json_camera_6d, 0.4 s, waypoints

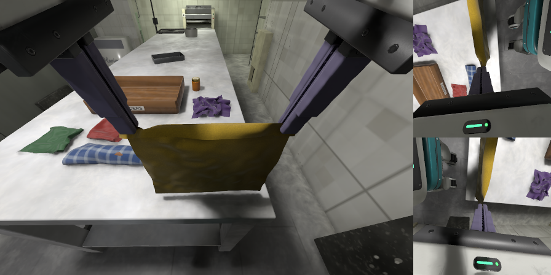R 130 -22 215, -1 57 82, 0 -82 57, 2. L -125 -21 214, 0 57 82, 1 82 -57, 2. Base. Head 0 45. Camera 428, 0 -71 -71
{"right": {"position": [0.130, -0.022, 0.215], "rotation": [-1.000, -0.002, -0.005, -0.001, -0.820, 0.572], "gripper": 0.002}, "left": {"position": [-0.125, -0.021, 0.214], "rotation": [1.000, -0.005, 0.005, 0.007, 0.824, -0.566], "gripper": 0.002}, "base": [0.000, 0.000, 0.000], "head": [-0.001, 0.784]}

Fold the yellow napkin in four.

{"right": {"position": [0.130, -0.018, 0.211], "rotation": [-1.000, -0.002, 0.005, 0.004, -0.817, 0.577], "gripper": 0.005}, "left": {"position": [-0.125, -0.018, 0.211], "rotation": [1.000, -0.002, 0.007, 0.006, 0.814, -0.581], "gripper": 0.005}, "base": [0.000, 0.000, 0.000], "head": [-0.003, 0.783]}
